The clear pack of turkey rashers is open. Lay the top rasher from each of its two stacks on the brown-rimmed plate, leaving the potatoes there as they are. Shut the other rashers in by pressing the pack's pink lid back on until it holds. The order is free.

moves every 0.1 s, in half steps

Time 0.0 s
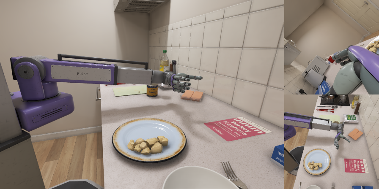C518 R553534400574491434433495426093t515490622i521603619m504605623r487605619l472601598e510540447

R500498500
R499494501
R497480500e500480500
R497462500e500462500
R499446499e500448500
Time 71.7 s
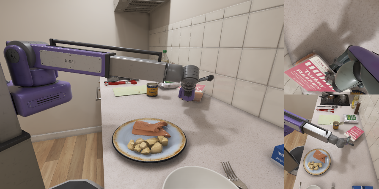C518 R564559442526505596499600495000t516541622i524551620m507551623r492529564l483531556e523526399

R497498500
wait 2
R496514501500502500500
R492530499499504499500
R490544501
R492544499499504499500
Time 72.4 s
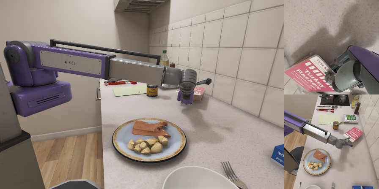C518 R563563442528505596499600495000t516541622i524551620m507551623r492529564l483531556e521530399

R494538500499502499500
R497524500
R497510500
hold
hold
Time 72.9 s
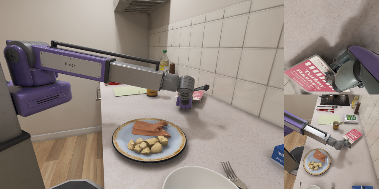C518 R563570442529506596500600494000t516541622i524551620m507551623r492529564l483531556e520535399

hold
Rt504526486i496488495m498486492
Rt501509496i498496498m499495497r500500499
R500500500t500499500i499500500m500501500r500500499
Ri500501500r499500500
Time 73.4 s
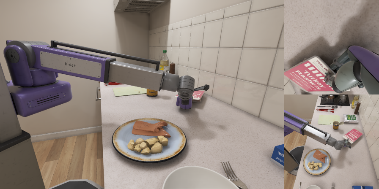C518 R563570442529506596500600494000t516538622i524551620m506552623r493529564l483531556e520535399

Ri500501501m500501500r499500500
R499498501t500500499i500501500r500500499
Rt500498500i500503501m500503500r500500499
Rt500494499i499508502m500508499r500500503l500500504
Rt500491500i500511503m500510500r499501506l500500505
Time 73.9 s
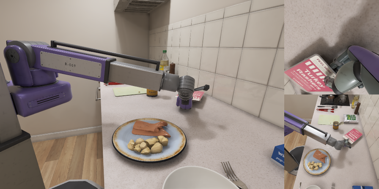C518 R563570442529506596500600494007t516535621i525558622m506556622r492529566l483531558e520535399

Ri499510502m500509500l500501509
Rt499497500m500511501r499502509l500500505
Ri499502500m500511501l500500506
Rm500513502l500500505
Rm500514503r500501503l500502505
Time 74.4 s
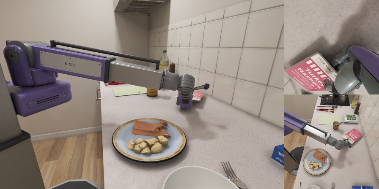C518 R563569442529506596500600494017t515530621i524565623m506558621r491531577l482531568e520534400

Rm500515503l500501502
R497506497497500503500m500516503l500501502
R497506497493500504500m499516502
R497506497481500506500m499517502
R497506497474500510500
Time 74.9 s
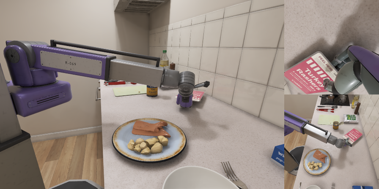C518 R563569442529515595497599485019t515530621i524565623m506564622r491532578l482532570e521531401

R497504497470500511500t500500501m500516502
R497504497468500512500m500514502
R499504499467500511500
R499502499470502511500m501508501
R495500488481502506500m501505500
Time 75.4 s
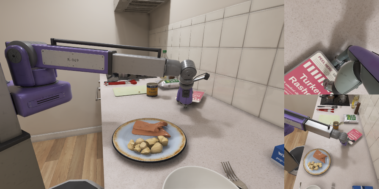C518 R562571441526542587487591460026t515530622i524565623m506576624r491532578l482532570e524522410

R492498475491500502500m501500500
R486488457m500492499
R485474452m500490499
R489446470m500492499
R499426496m500495499
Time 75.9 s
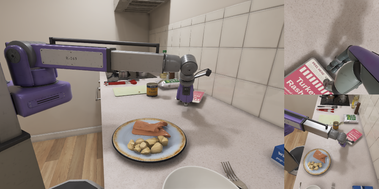C518 R560564433526544586487590458021t515530622i524565623m507567623r491532578l482532570e522517404

R516438536496500501500
R530464567491500502500
R539488586487500503500
R541494589487500503500
R540496585489500502500
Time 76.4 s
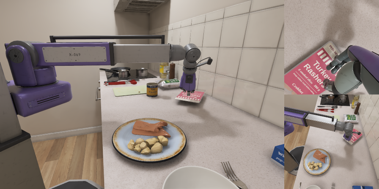C518 R568558450525552582485585450020t515530622i524565623m506565623r491532578l482532570e530508420

R536496577491500502500
R527496564491500502500
R518496545494500502500
R510496526
hold
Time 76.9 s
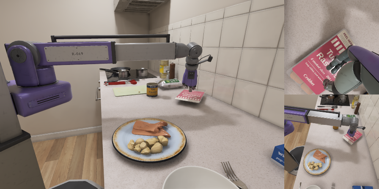C518 R573557462524557579483582446020t515530622i524565623m506565623r491532578l482532570e538506435

hold
hold
hold
R501510507500500503500
R502520514501500504500
R505530517501500507500
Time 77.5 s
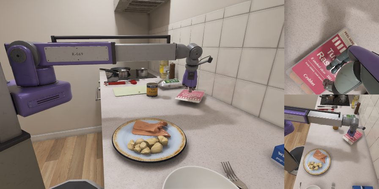C518 R574559463523557579482582446020t515530622i524565623m506565623r491532578l482532570e539508436

R502534514502500506500
R499530508
R498520504
R497510500
hold
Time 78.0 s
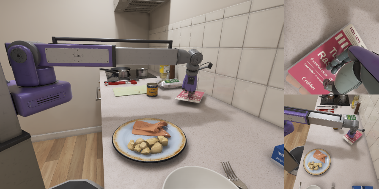C518 R574566465521556580480582447020t515530622i524565623m506565623r491532578l482532570e541513437

hold
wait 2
R500502500
R500508500
R499512501
R499496501
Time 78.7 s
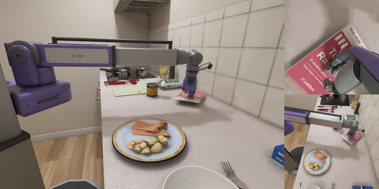C518 R574567465521557580480582447019t515530622i523564623m506563622r491532578l482532570e541514437

Rm500504501
Rm500504501
Rm500501500
hold
hold
R499498501489500502500
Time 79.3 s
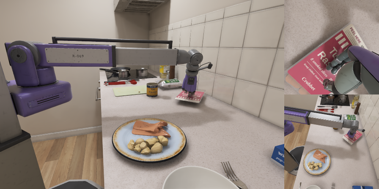C518 R574566465521557580480582447020t515530622i523565623m506565622r491532578l482532570e541514437

R500498506479500503500
R499500508474500504500
R499502508477500504500
R501502507486500502500
R504500510493498501500
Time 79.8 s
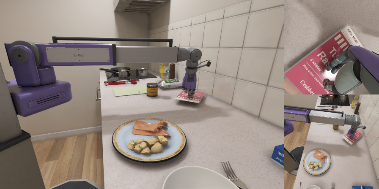C518 R574567466520569569478572434019t515530622i523563623m506565622r491532578l482532570e542511446

R508500515
R512500519500498500500i501503501
R513500523
R514500525501498499500i501504501m500500501
R513500526
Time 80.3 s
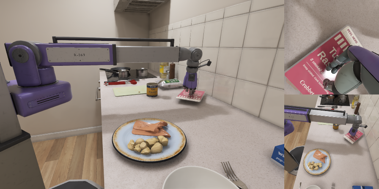C518 R577567470519570569479571433019t515530622i523563623m506565623r491532578l482532570e545511450

R513500523500498500500i501505500
R510500520500498500500i501505500
R508502515i501505500
Ri501506500
hold
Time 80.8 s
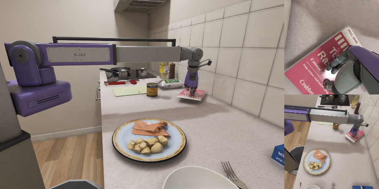C518 R579567474518571569480571432019t515530622i524563622m506564623r491532578l482532570e548511454

Rm500501500
Ri501506501
hold
Rm500501500
R500502503i501507502
R500504503
R500506503
R501510501i501508501
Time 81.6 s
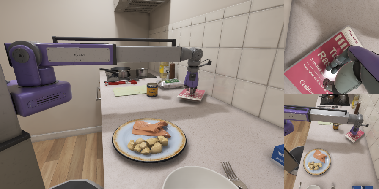C518 R579567474518570569480571432018t515530622i523562623m506564623r491532578l482532570e548511454

R501512501i501509501
Ri501510501
R500510503i502512501
Ri502513501m500503501
Ri502514501m500504501
Ri502515501
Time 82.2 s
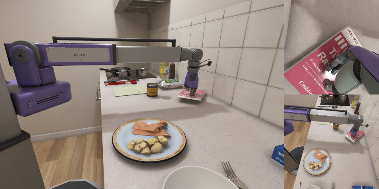C518 R579568474518571569480571432017t515530622i523561622m506562622r491532578l482532570e548512454

R500506503t500499500i502517502m500506502
R500494503t500495500i502521501m500511502
R499478501t500492500i502526501m500516502
R497456497t500490500i502530499m500519501
R495436488499502501500t500489500i501529497m500517499
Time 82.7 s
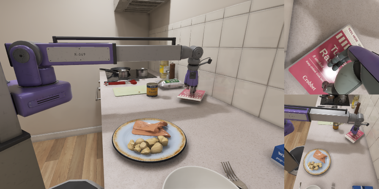C518 R579563475518571569480571432042t515522622i524582623m506578624r491532578l482532570e548508454

R490422471496506501500t500489499i500520496m500508499
R483418454491510502500t500491500i499498501
R476424436487514503500i499488503m500499500
R475432429484516503500i499487503
R476442433484516503500
